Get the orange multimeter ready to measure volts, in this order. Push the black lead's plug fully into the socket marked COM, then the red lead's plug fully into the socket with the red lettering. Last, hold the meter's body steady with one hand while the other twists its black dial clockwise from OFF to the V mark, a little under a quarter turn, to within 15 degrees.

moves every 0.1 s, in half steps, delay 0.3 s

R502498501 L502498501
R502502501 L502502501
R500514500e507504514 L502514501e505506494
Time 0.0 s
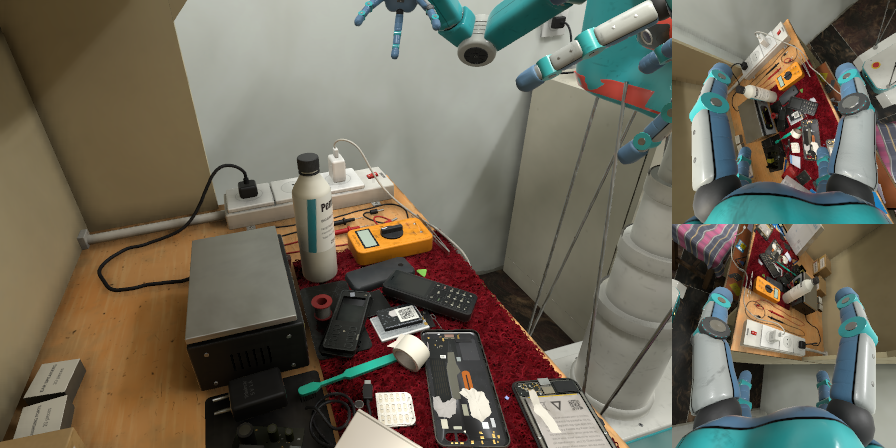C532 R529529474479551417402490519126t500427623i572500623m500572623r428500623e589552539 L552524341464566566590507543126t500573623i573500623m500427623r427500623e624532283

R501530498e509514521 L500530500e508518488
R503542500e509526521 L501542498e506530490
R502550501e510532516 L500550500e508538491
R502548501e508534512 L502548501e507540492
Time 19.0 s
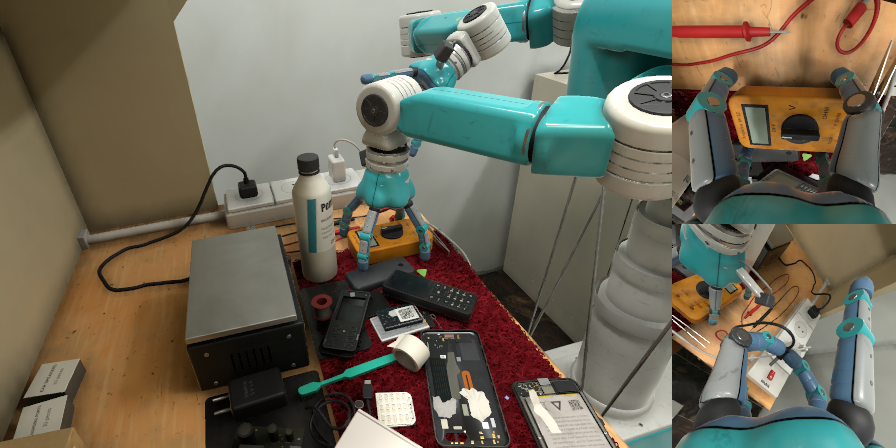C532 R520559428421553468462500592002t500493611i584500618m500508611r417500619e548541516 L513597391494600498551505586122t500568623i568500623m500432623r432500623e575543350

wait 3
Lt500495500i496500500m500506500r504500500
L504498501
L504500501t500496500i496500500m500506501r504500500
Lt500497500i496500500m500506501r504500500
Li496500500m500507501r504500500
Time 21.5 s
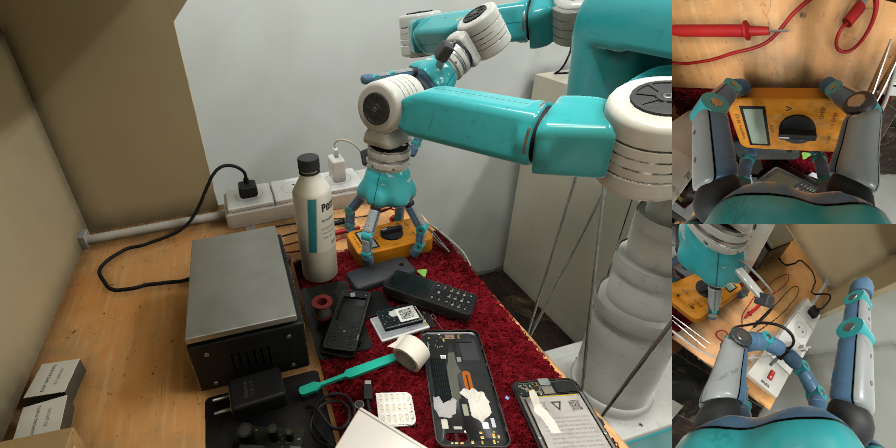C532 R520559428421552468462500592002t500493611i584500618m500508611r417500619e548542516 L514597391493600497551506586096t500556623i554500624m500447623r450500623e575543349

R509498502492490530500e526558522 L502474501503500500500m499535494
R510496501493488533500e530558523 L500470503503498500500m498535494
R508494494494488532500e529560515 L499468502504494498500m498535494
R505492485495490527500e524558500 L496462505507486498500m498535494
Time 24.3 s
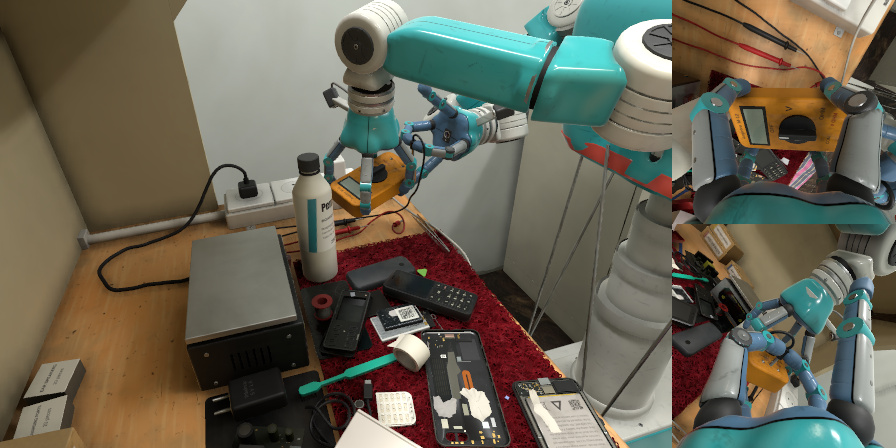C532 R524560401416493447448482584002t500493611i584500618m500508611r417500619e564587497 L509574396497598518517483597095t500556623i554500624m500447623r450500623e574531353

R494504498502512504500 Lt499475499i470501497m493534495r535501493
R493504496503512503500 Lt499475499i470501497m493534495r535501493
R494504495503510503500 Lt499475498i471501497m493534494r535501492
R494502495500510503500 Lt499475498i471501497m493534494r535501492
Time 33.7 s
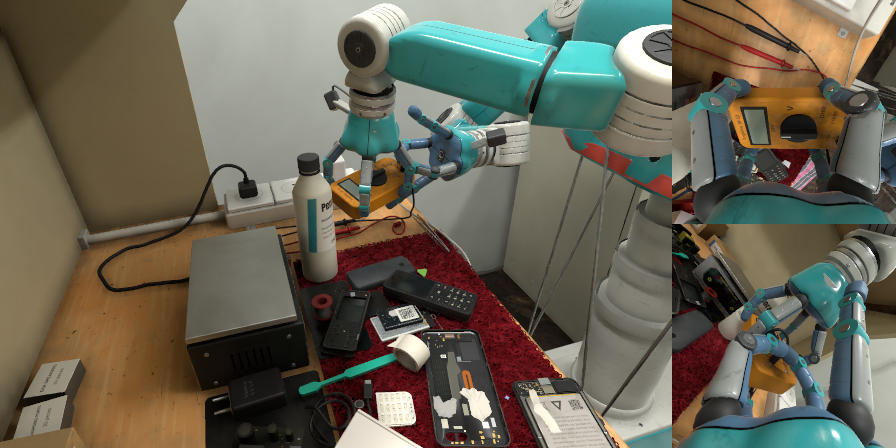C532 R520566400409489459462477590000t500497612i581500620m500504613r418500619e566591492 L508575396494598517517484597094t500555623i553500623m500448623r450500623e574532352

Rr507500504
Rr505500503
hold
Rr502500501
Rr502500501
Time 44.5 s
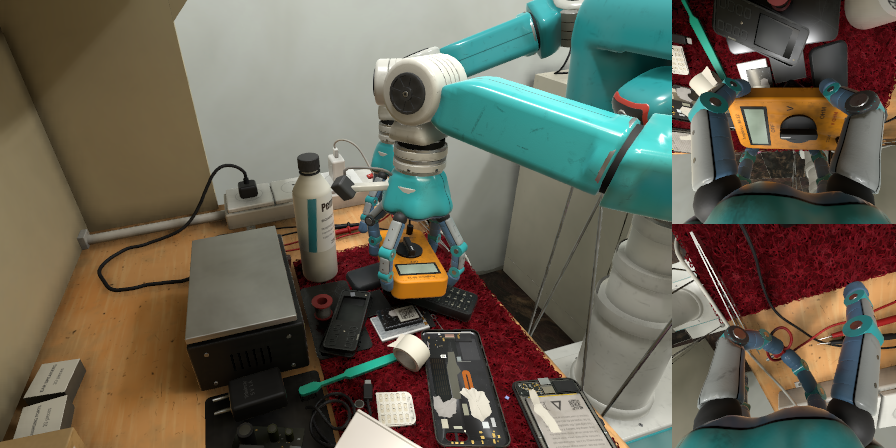C532 R520594410495599489431505572003t500490610i578500621m500506610r422500621e544556484 L519585361494599491423501564094t500555623i553500623m500448623r450500623e580543322

R504448520483496523500
R504454517481496526500t500516486
R505458515479496527500 L506492505502510501500
R507462514481494528500 L509488511502520501500
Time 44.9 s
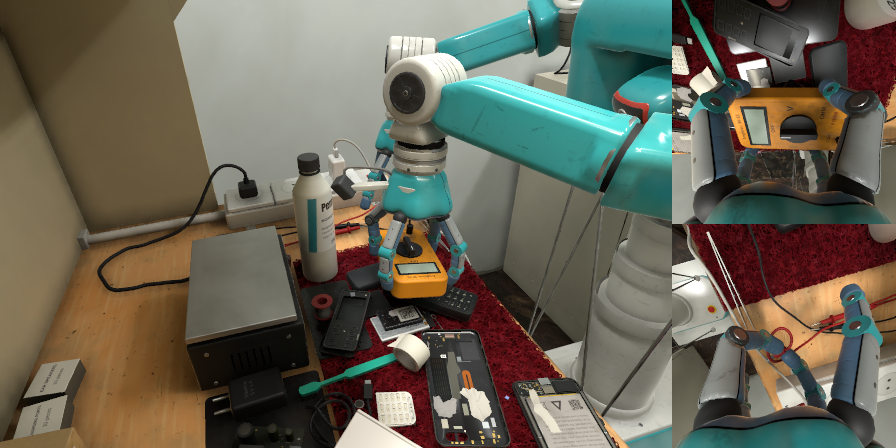C532 R520585413483596479429503571002t500490610i576500621m500506610r424500622e544553494 L519585361494599491423501564094t500555622i553500623m500448623r450500623e580543322

R505466512480494530500 L510486516502528501500
R504468511478496529500 L511484520504532501500
R504468511478496529500 L513484522504534501500
R505466512479494527500 L512484523504534501500
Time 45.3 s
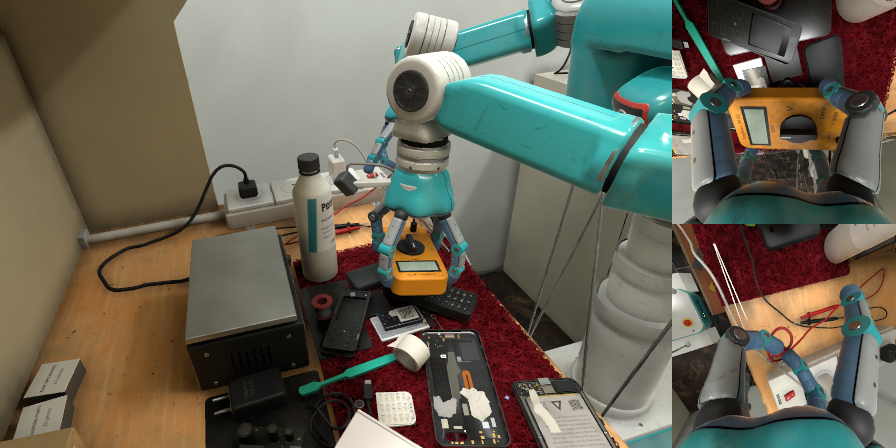C532 R520576416464586464426498568002t500490610i576500622m500506611r424500622e547554504 L520584363492599493430500571094t500555622i553500623m500448623r450500623e580542321

R505466512479494527500 L508484531504536501500
R504468511480496530500 L503482539504536501500
R504468511480496530500e526514541 L496482547504534501500
R504468511478496529500e527514539 L492482552506532500500
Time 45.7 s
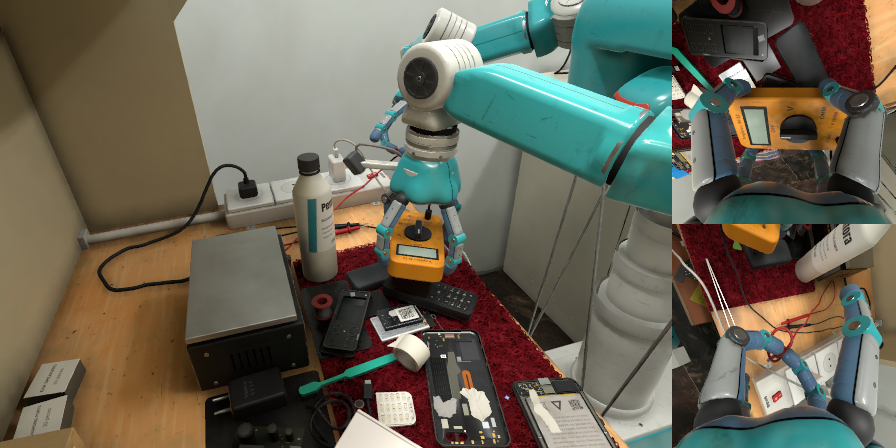C532 R521569418449570450425493566002t500490610i576500622m500506611r424500622e551557514 L522582368490600498450497587093t500555622i553500623m500448623r450500623e580541321

R506468508478496529500 L490482557506532500500
R506472502478496529500 L489484556506532502500
R508480491482496527500 L484482549506532502500
R510490479486496522500 L481482544504530501500
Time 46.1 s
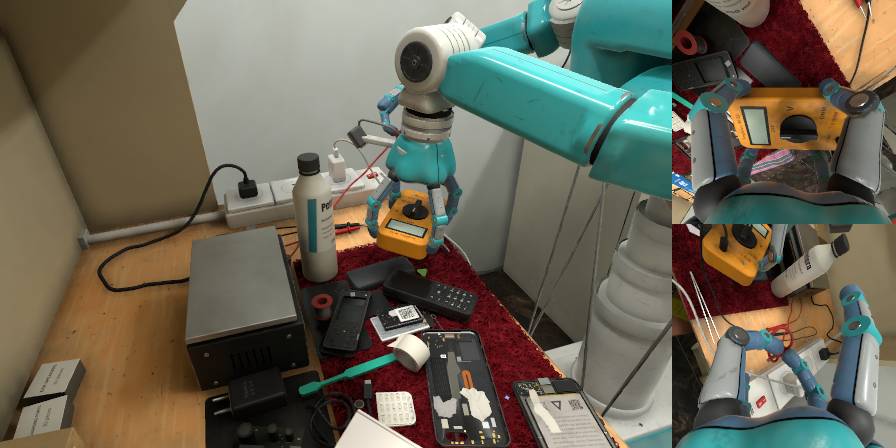C532 R521562420438549439425486565002t500490610i576500622m500506611r424500622e557561522 L521579379491599504474494596093t500555622i553500623m500448623r450500623e577539328

R508498475490498515500 L475482539502530501500
R508502475492498509500 L473486532500528503500
R507502477493498508500 L472486529500526503500
R504502477495500506500 L471486528500526503500
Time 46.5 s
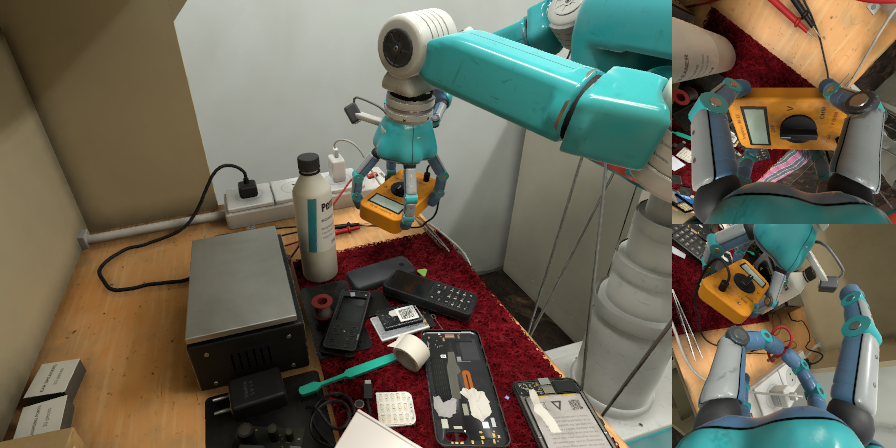C532 R522559417433529432426481565002t500491610i576500622m500506611r424500622e560569521 L517576389491599509498490600093t500555622i553500623m500448623r450500623e575535339

R503502479497500503500e496510480 L475486523500522503500
R500502482 L481488516500516503500
R497498485 L491492508
R499498489
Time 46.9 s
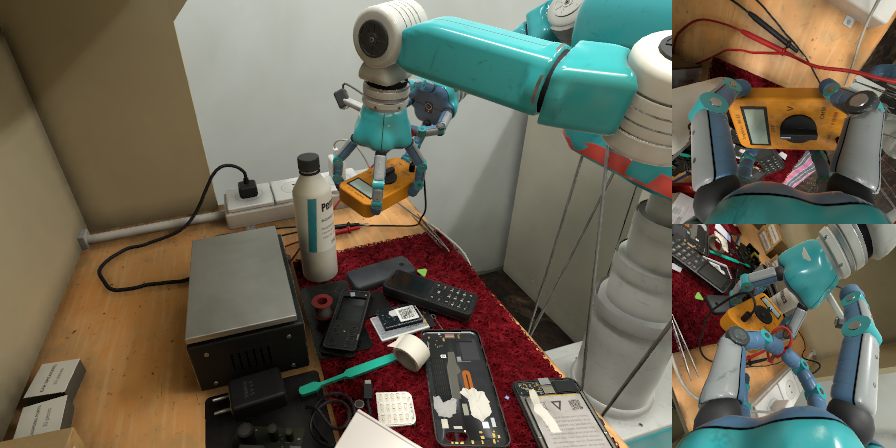C532 R523560412432523431427480565002t500491610i576500622m500506611r424500622e560573516 L510574396492599511518491598093t500555622i553500623m500448623r450500623e574531351

R500498494 L503496500
R501498498
hold
hold
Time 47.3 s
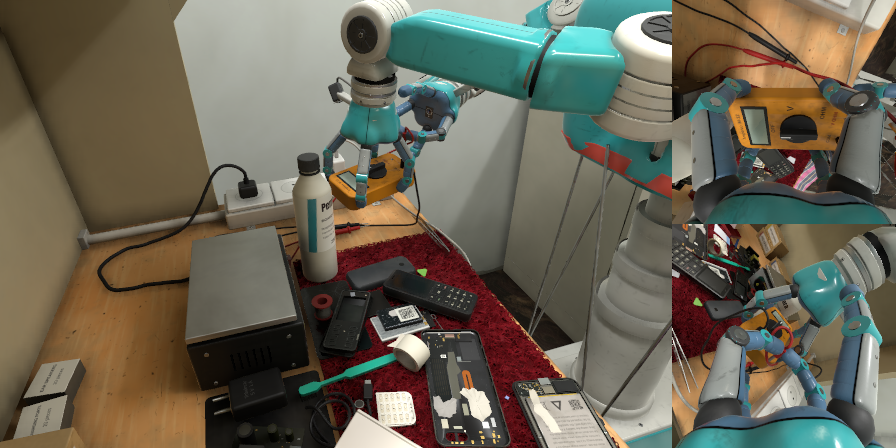C532 R522560409432523430427480565002t500491610i576500622m500506611r424500622e559574514 L508573397492599511523491597093t500555622i553500623m500448623r450500623e574530353

Ri513500492m500476476r501500500
Ri516500491
Ri515500490
Ri512500490
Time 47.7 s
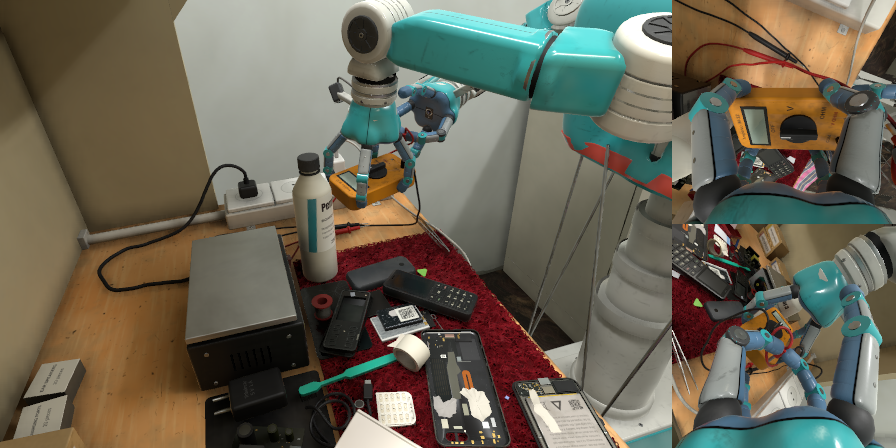C532 R522560409432523430427480565002t500491610i578500620m500506611r424500622e559574514 L508573397491599511523491597093t500555622i553500623m500448623r450500623e574530353

Ri505500495
Ri506500495
hold
Ri505500495
hold
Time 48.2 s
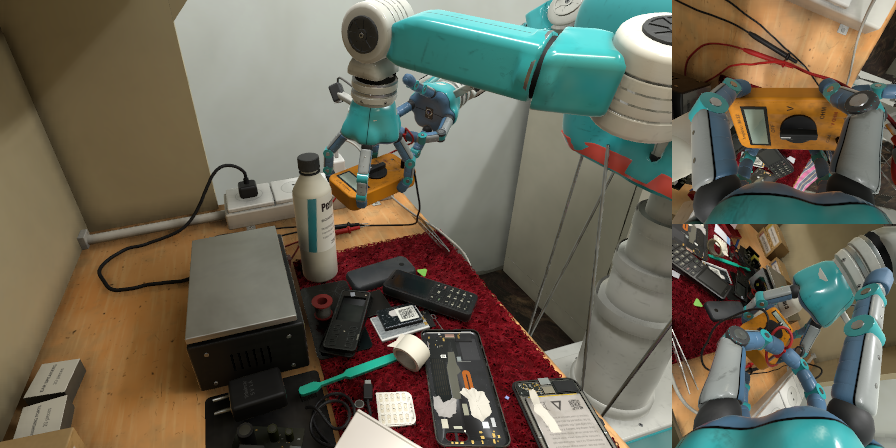C532 R522560409432523430427480565002t500490610i593500612m500506611r425500622e559574514 L508573397491599511523491597093t500555622i553500623m500448623r450500623e574530353

hold
R498498499495498503500
R494500495489496506500
R491502492487496510500
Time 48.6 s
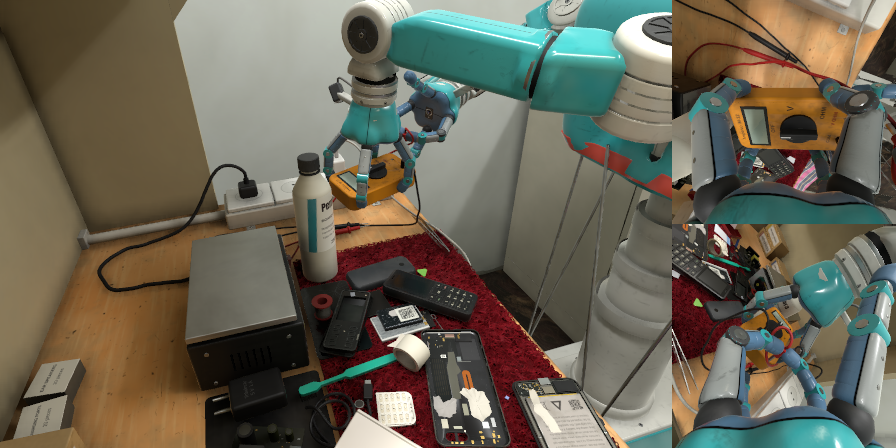C532 R522560409432523430427480565002t500490610i595500610m500506611r425500622e559574514 L508573397491599511523491597093t500555622i553500623m500448623r450500623e574530353

R492504491487496510500
R494504492489498506500
R494502495493498505500
R492502493
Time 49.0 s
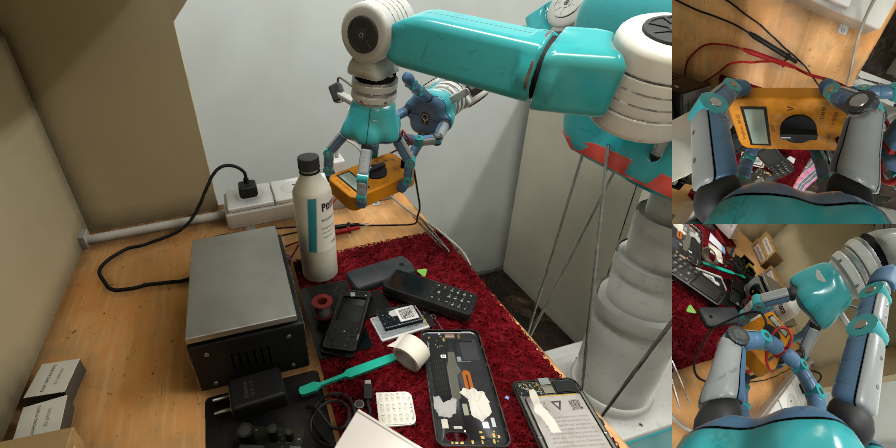C532 R520561407433513427426482565002t500490610i595500610m500506611r425500622e563579514 L508573397491599511523491597093t500555622i553500623m500448623r450500623e574530353

R492502493
R495500496
R497500497
hold
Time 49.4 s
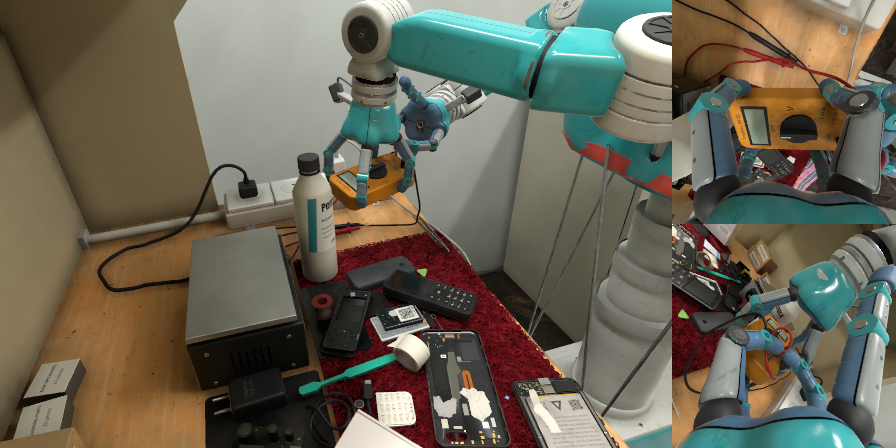C532 R518562406434509426426482564002t500490610i595500610m500506611r425500622e564581513 L508573397491599511523491597093t500555622i553500623m500448623r450500623e574530353

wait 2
R500496500
R497498500
R497500500
R499502502
R499502502
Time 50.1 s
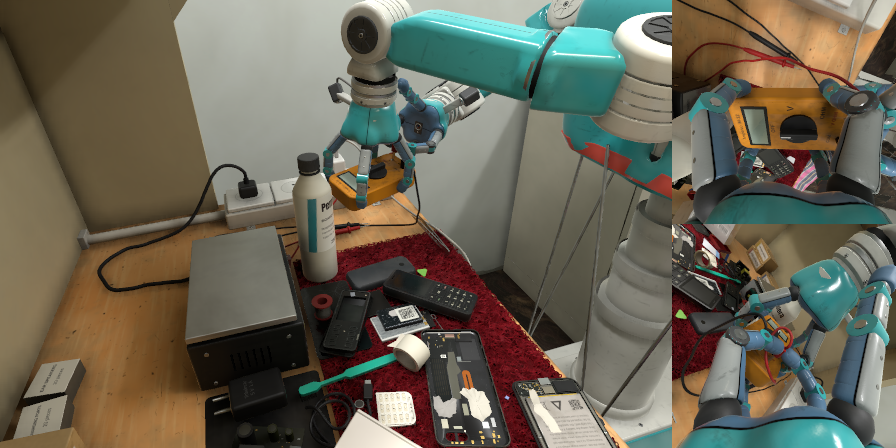C532 R517563406433509426426482564002t500490610i595500610m500506611r425500622e564581513 L508573397492599511522491597093t500555622i553500623m500448623r450500623e574530353

R499504502
R499504502
R499506502
hold
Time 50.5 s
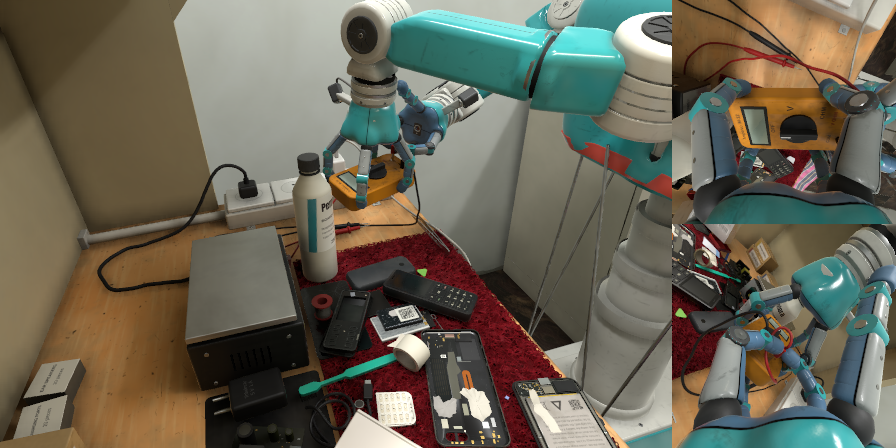C532 R517563406433509426426482565002t500490611i595500610m500505611r425500622e565582513 L508573397492599511522491597093t500555622i553500623m500448623r450500623e574530353

hold
hold
R497500500
R497498500
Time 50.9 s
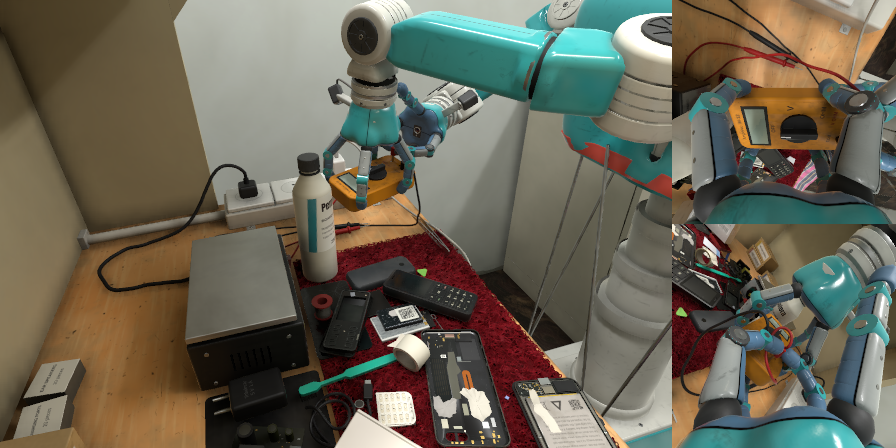C532 R517564406434509426426482564002t500490611i595500610m500506611r425500622e565582513 L508573397491599511522491597093t500555623i553500623m500448623r450500623e574530353

hold
R497500500
R497502500e499498502
R497506500e500498503
R496508502e502500504
R497510503e503504503
Re503504503
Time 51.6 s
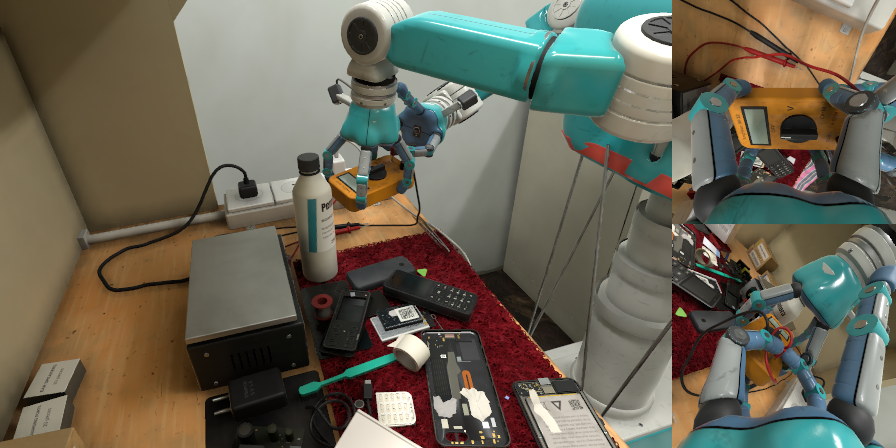C532 R517564406434509426426482564002t500490611i595500610m500505611r425500622e565582513 L508573397491599511522491597093t500555623i553500623m500448623r450500623e574530353

hold
hold
R497502500
R497498500
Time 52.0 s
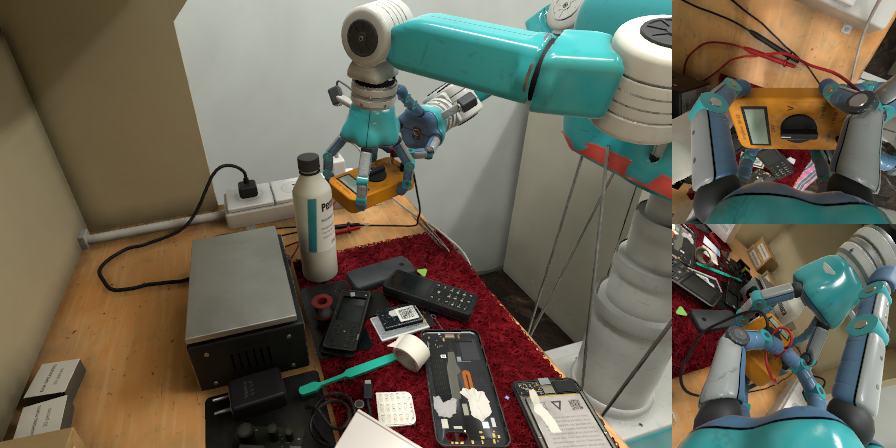C532 R517565406434509426426482564002t500490611i595500610m500505611r425500622e565582513 L508574397491599510522492597093t500555623i553500623m500448623r450500623e574530354

R498492499
R500490500
R500492500
hold
hold
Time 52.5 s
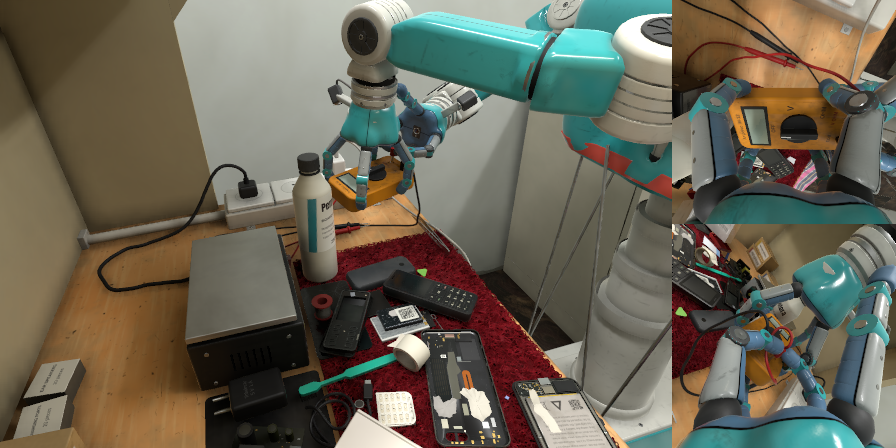C532 R517564406433509426426482565002t500490611i595500610m500505611r425500622e565582513 L508573397491599511522491597093t500555623i553500623m500448623r450500623e574530353

R498496499
R497496497
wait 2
R497498500
R497500500
hold
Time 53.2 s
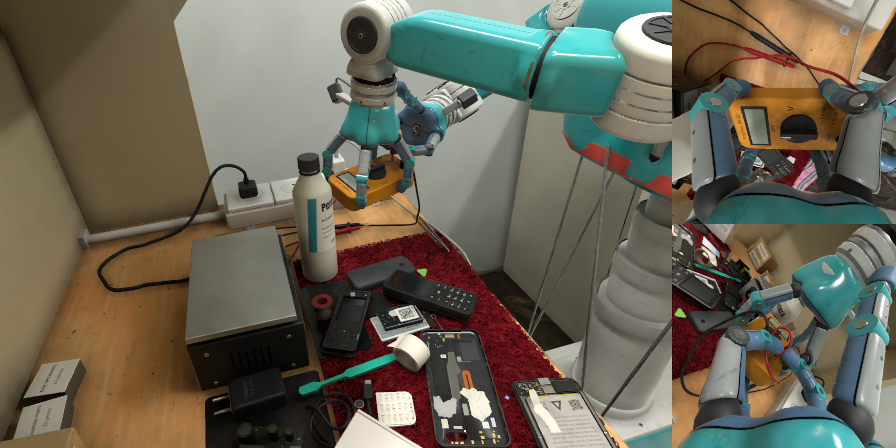C532 R517564406433509426426482565002t500490611i595500610m500505611r425500622e564582513 L508573397492599512522491597093t500554623i553500623m500448623r450500623e574530353

R497500500500500500500
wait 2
R500496500500506503500
R500494500500512503500
R500492500500514503500e504514480
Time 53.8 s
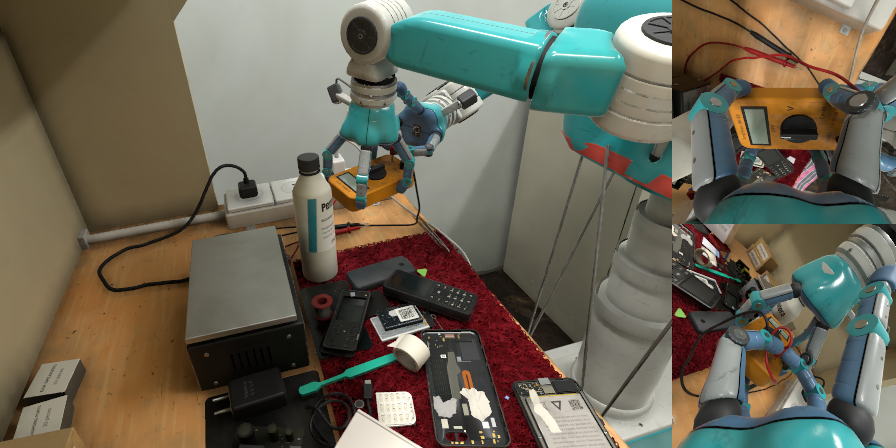C532 R517564406433509426426482565002t500490611i595500610m500505611r425500622e565582513 L508573397491599511522491597093t500554623i553500623m500448623r450500623e574530353

R500492500499514502500e504514480
R503494500499508502500e505512485
Re502506494
R500496500
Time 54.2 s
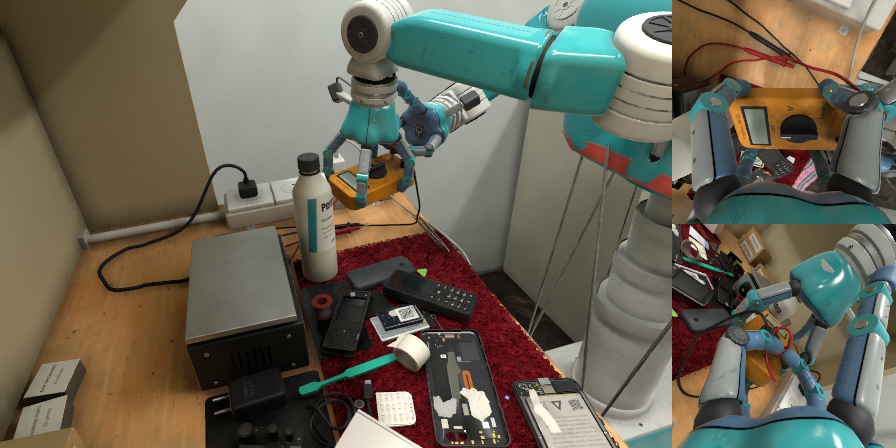C532 R517563406426508433433482572002t500490610i595500610m500506611r425500622e566585508 L508573397492599511522491597093t500554622i553500623m500448623r450500623e574529353

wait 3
R502498501
R502500501
R502500501
R502502501
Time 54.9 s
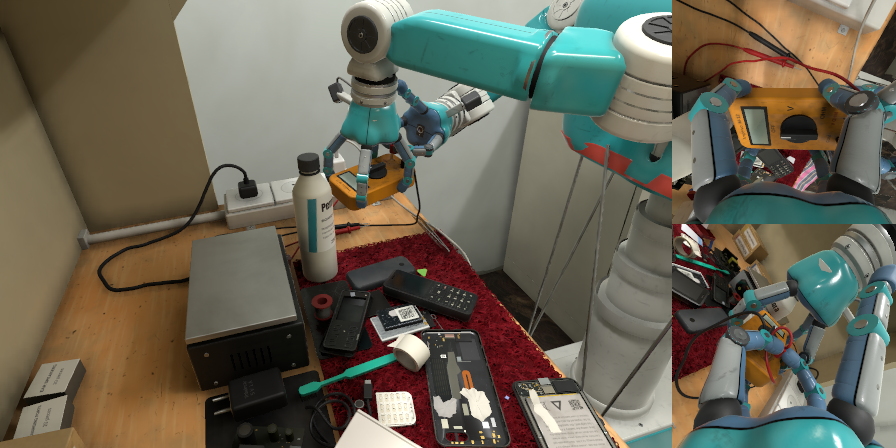C532 R517563406426508434433481572002t500490610i595500610m500506611r425500622e566586508 L508573397492599512522491597093t500554622i553500623m500448623r450500623e574530353

R502504501
R502506501
R502508501
hold
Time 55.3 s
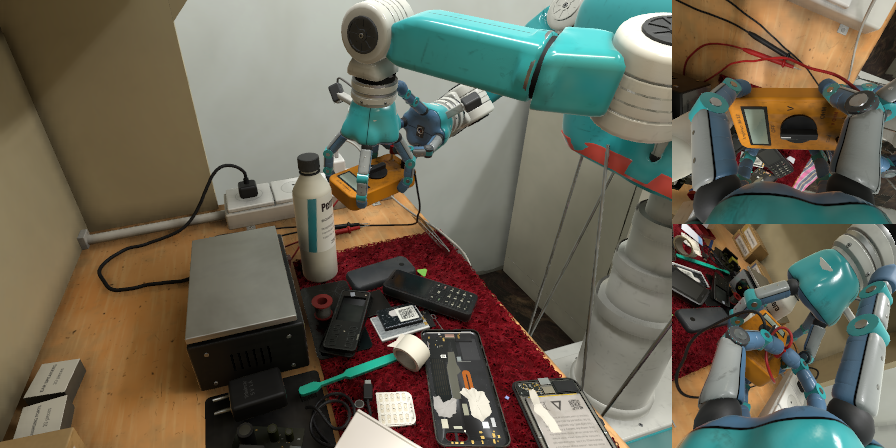C532 R517564406426507433433481572002t500490610i595500610m500506611r425500622e567587508 L508573397492599511523491597093t500554622i553500623m500448623r450500623e574530353

hold
hold
R502500501
R503496500
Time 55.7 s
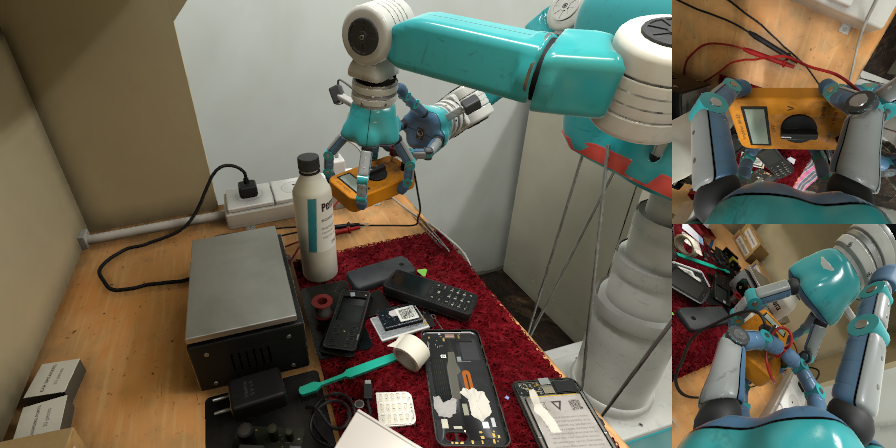C532 R517564406426507433433481572002t500490610i595500609m500506611r425500622e568587508 L508574397491599511523492597093t500554623i553500623m500448623r450500623e574530353

R503494500
R504496498
hold
R503500500
hold
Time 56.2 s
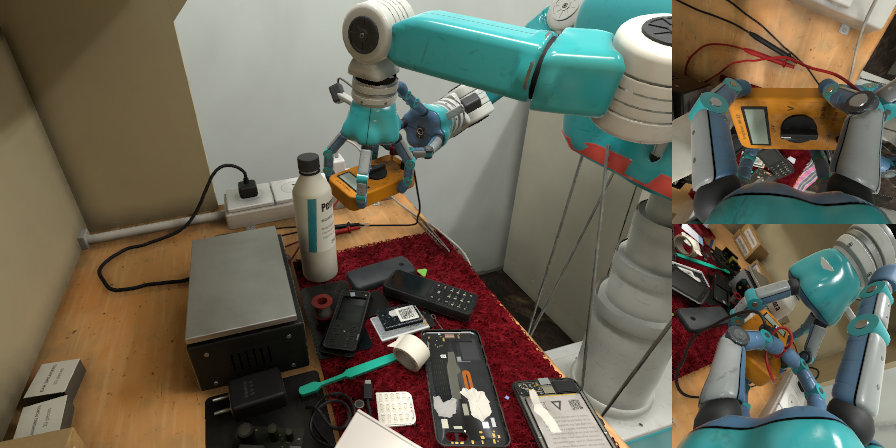C532 R517564406426507434433481572002t500490610i595500609m500506611r425500622e567587508 L508573397491599511523491597093t500554622i553500623m500448623r450500623e574530353

hold
hold
R504498501
hold
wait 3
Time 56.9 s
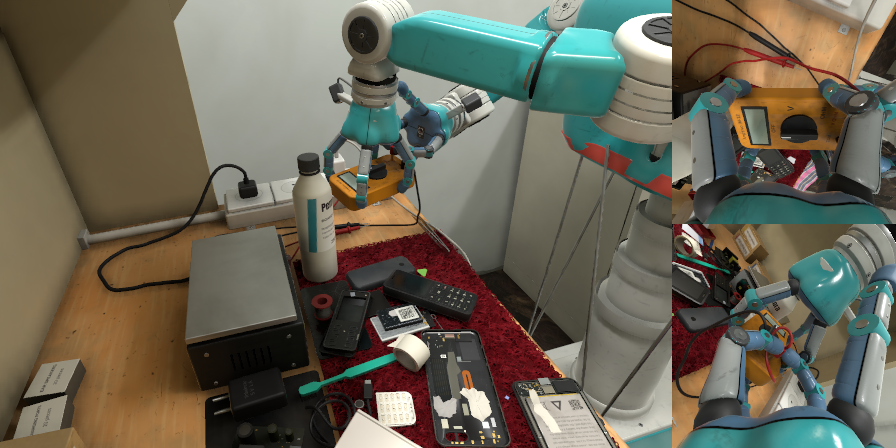C532 R517564406426507433433481572002t500490610i595500609m500506611r425500622e567587508 L508573397491599511523491597093t500554622i553500623m500448623r450500623e574530353

hold
R504498498
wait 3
R503498500
R503500500
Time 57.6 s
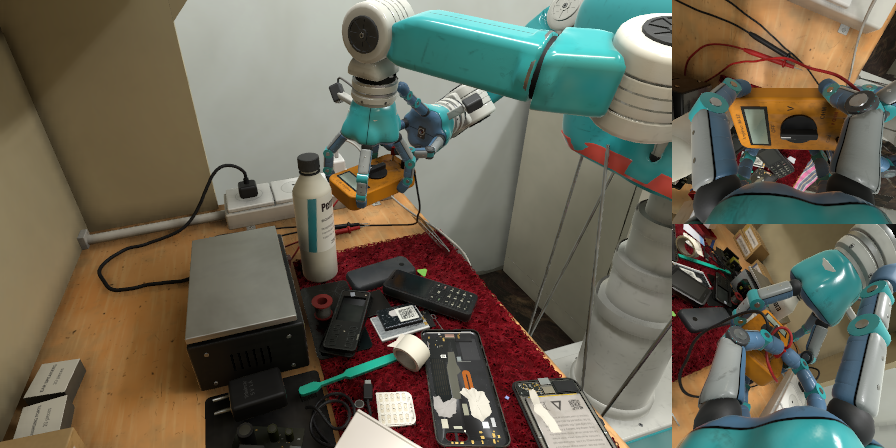C532 R517564406426508434433481572002t500490610i596500609m500506611r425500622e567587508 L508573397491599511523491597093t500554622i553500623m500448623r450500623e574530353

hold
hold
hold
R502500501
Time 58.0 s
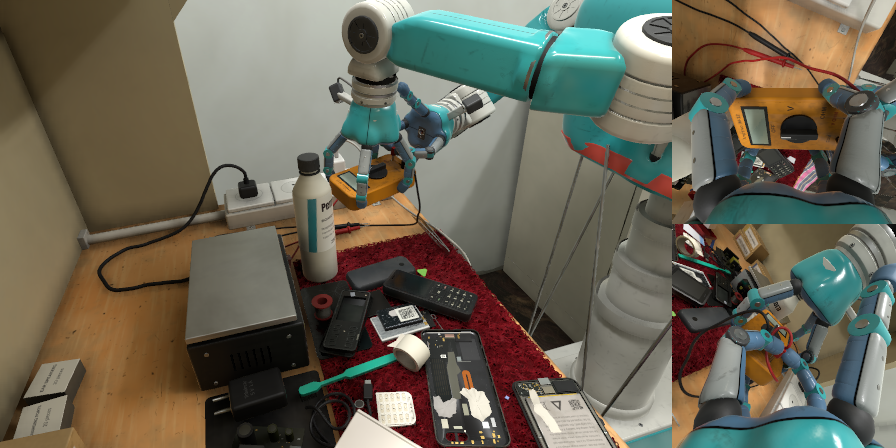C532 R517564406426508433433481572002t500491610i596500609m500506611r425500622e567587508 L508573397491599511523491597093t500554622i553500623m500448623r450500623e574530353

R502502501e500500503
R500506503e502500504
R500508503e505502504
R500510503500502500500e507504504
R500510503e509506502
R500510503
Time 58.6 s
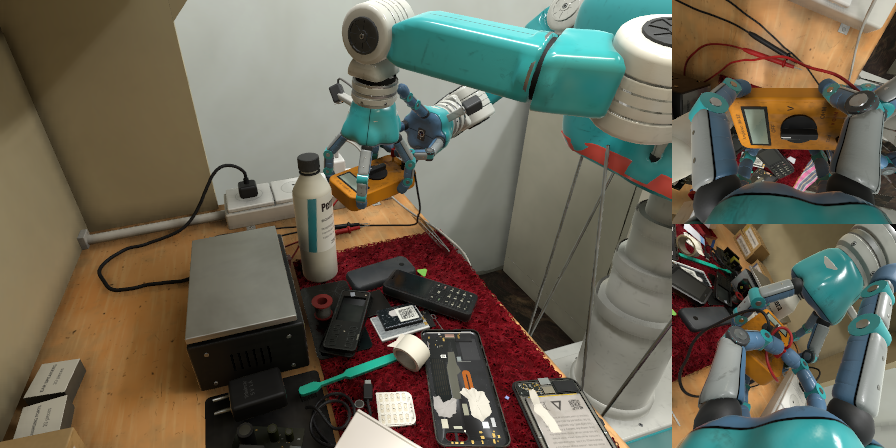C532 R517565406426507433433481572002t500490610i596500609m500506611r425500622e568587508 L508573397491599511523491597093t500554622i553500623m500448623r450500623e574530353

R500510503
hold
R500506503
hold
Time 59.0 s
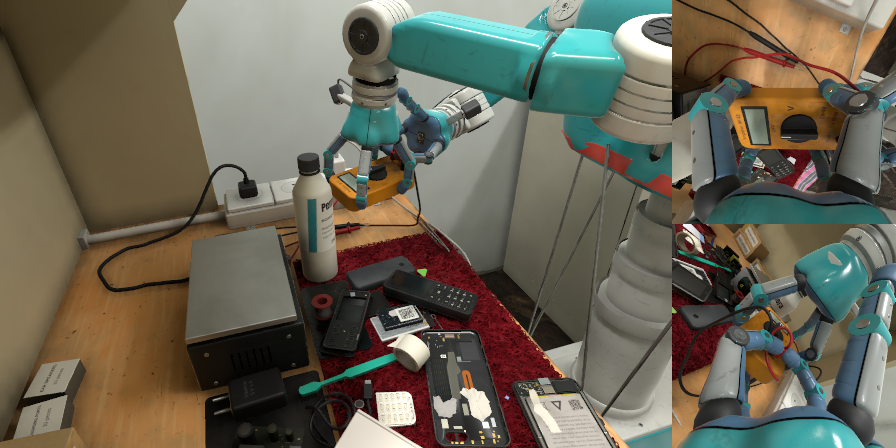C532 R517567406425507434434481573002t500490610i596500609m500506611r425500622e569588509 L508574397491599511523492597093t500554622i553500623m500448623r450500623e574530353

hold
R502502501t500496501i501500499m500501497r483500490
R502498501t500495501m500510500r479500487
R503496500m500512500r484500490
R503490500t500497501r491500493
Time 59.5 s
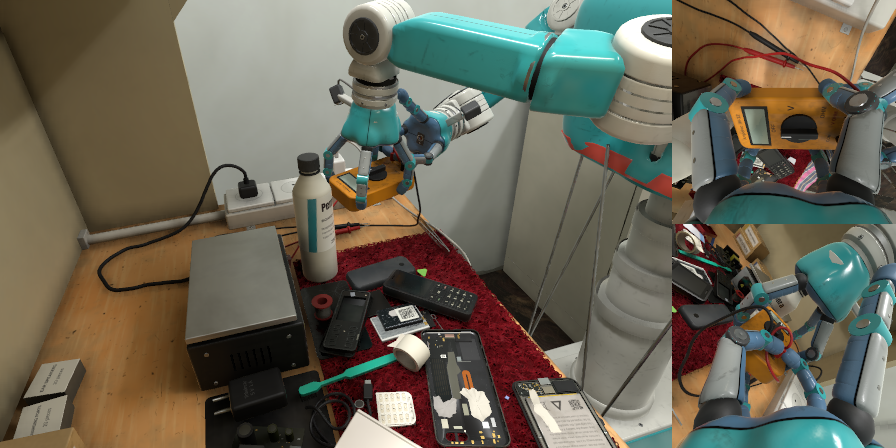C532 R517567406425507434434481573002t500490610i596500609m500506611r422500620e569588509 L508574397490599510523492597093t500554622i553500623m500448623r450500623e574530353

R504490498m500502501 Li452499486m499549484r550499482
R504490498m500498501 Li452499486m499549484r550499482
R504490498 Li452499486m499549484r550499482
R504488498m500498500 Li452499486m499549484r550499482
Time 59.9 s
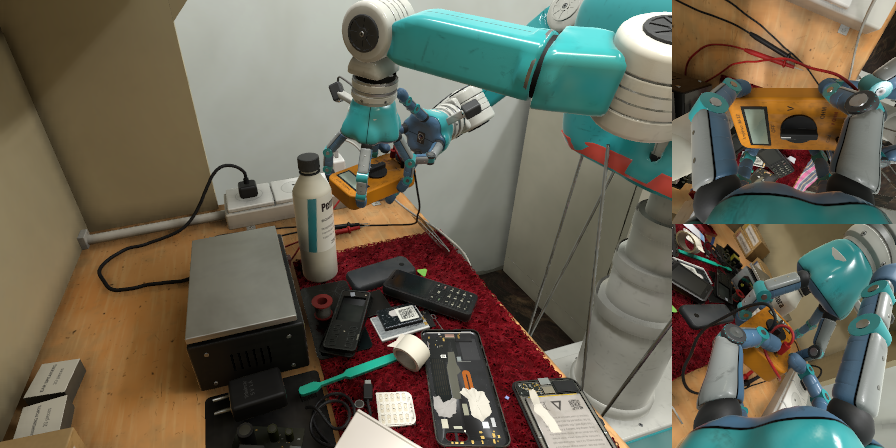C532 R517566406425507434434481573017t500486611i596500609m500516611r405500609e568588508 L508573397491599511523491597093t500554622i553500623m500448623r450500623e574529353

R504488498 Li452499486m499549484r550499482
R503488497t500501500 Li452499486m499549484r550499482
Li452499486m499549484r550499482
Li452499486m499549484r550499482
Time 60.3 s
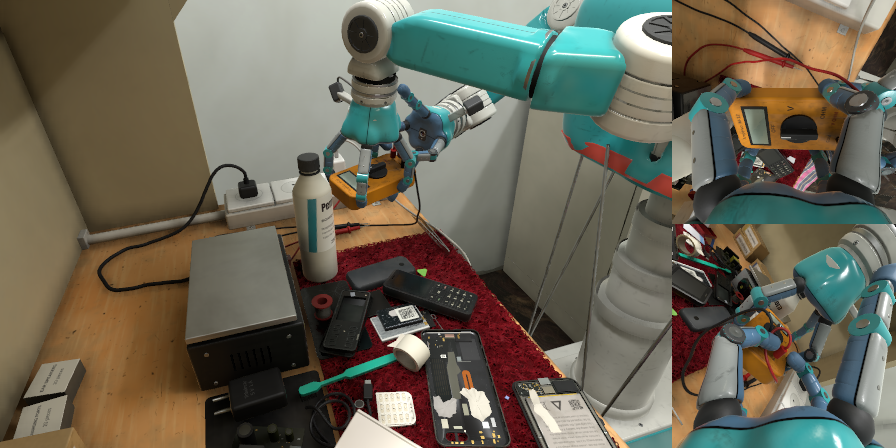C532 R518564406425507434434481573015t500485612i596500609m500514611r404500609e568587508 L508573397491599512523491597093t500554622i553500623m500448623r450500623e574530353

Rt500501500 Li452499486m499549484r550499482
Li452499486m499549484r550499482
Rt500504500i501500499m500496500 Li452499486m499549484r550499482
R503496500t500505500m500495500 Li452499486m499549484r550499482
R503494500t500505500m500495500 Li452499486m499549484r550499482
Rt500505500m500495500 Li452498486m499549484r550499482
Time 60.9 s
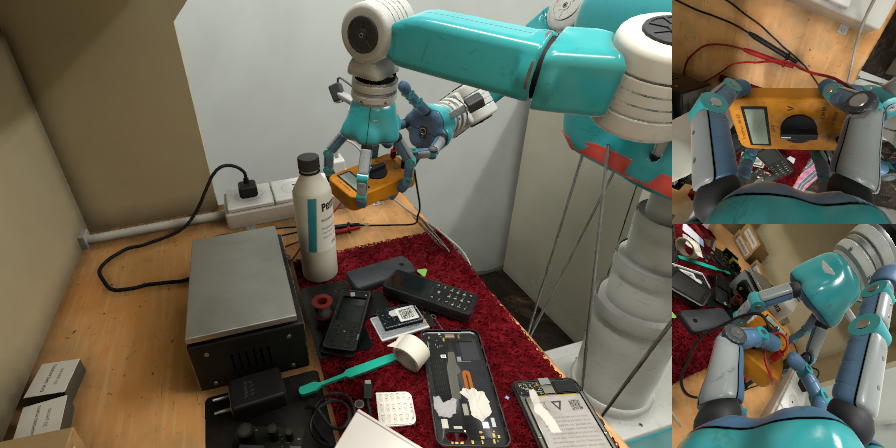C532 R518564405425507434434481573013t500487612i595500609m500513611r404500609e567587507 L508573397491599511523491597093t500554622i553500623m500448623r450500623e574530353

Rt500506500m500495500 Li452498486m499549484r550499482
Rt500506500m500494500 Li452498486m499549484r550499482
Rt500506499m500493501 Li452498486m499549484r550499482
Rm500495499 Li452498486m499549484r550499482
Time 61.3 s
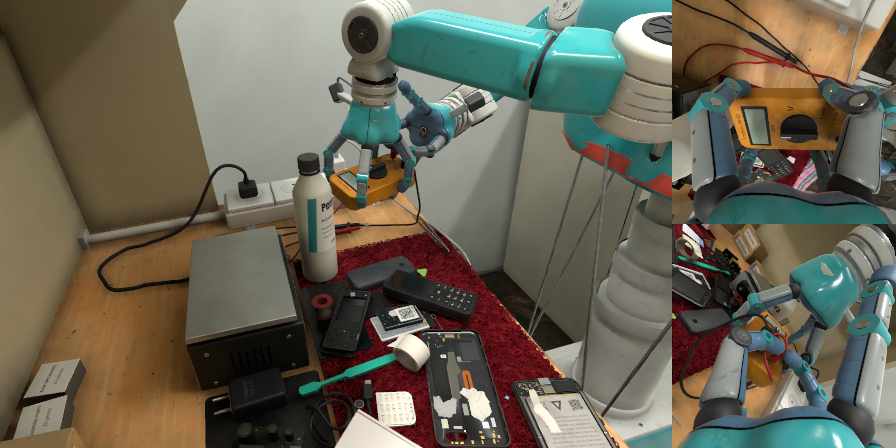C532 R518563405425507434434481573001t500493612i595500610m500508612r404500609e567587507 L508573397491599511523491597093t500554622i553500623m500448623r450500623e574530353

R502498501t500509493i499500500m500488491r501500501 Li452498486m499549484r550499482
Rt500513489i497500503m500483485r505500504 Li452498486m499549484r550498482
Ri494500504r506500505 Li452498486m499549484r550498482
Ri494500504 Li452498486m499549484r550498482
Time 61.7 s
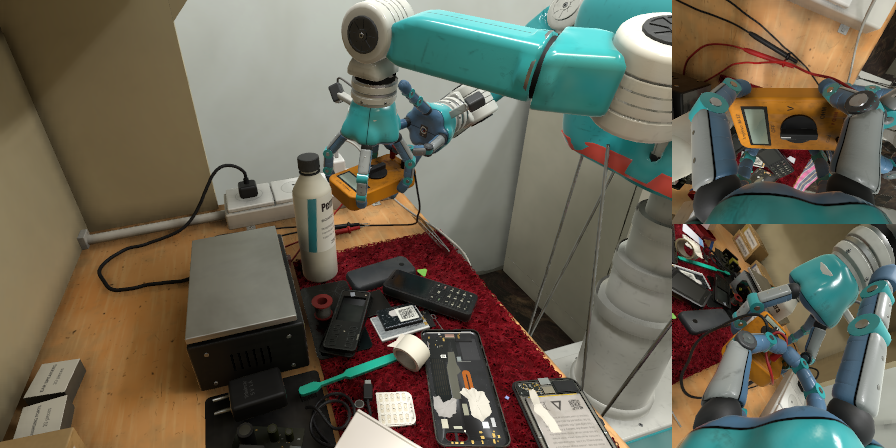C532 R518563406425507434434481573000t500495615i595500610m500506615r404500608e567587507 L508573397491599511523491597093t500554622i553500623m500448623r450500623e574530353

Ri495500504r505500504 Li452498486m499549484r550498482
Ri494500504r505500504 Li452498486m499549484r550498482
R502500501r506500504 Li452498486m499549484r550498482
R502504501 Li452498486m499549484r550498482
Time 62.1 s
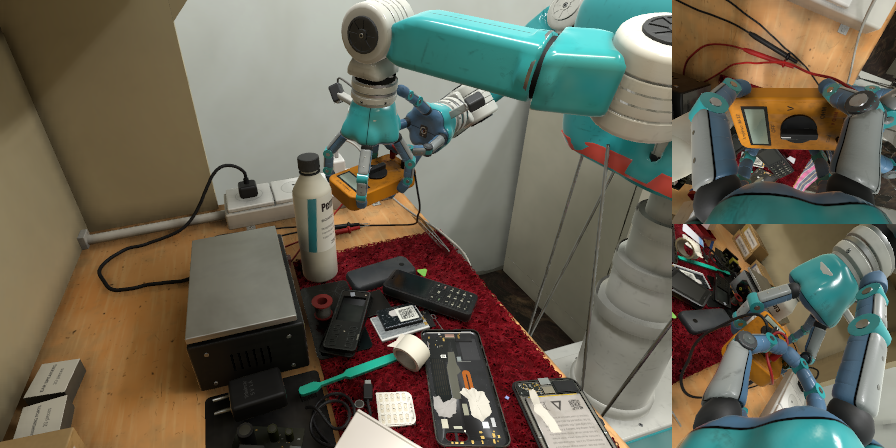C532 R518563406425507434434481573000t500495614i588500615m500506614r409500613e567587507 L508573397491599511523491597093t500554622i553500623m500448623r450500623e574530353

R500508503i496500502r503500502 Li452498486m499549484r550498482
R500510503t500514487i496500502m500481483r504500502 Li452498486m499549484r550498482
R500512503t500516485i496500502m500479480r504500502 Li452498486m499549484r550498482
R500514503t500517484i496500502m500477477 Li452498486m499549484r550498482
